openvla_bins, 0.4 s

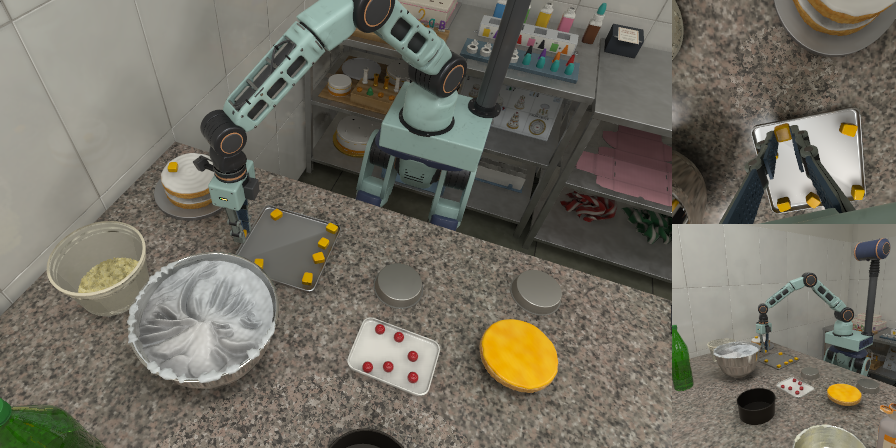R -216 14 1085, -3 65 76, 26 -73 63, 22. Base. Camera 1784, 3 -65 -76

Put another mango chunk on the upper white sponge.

126 126 128 128 128 128 39 128 128 128
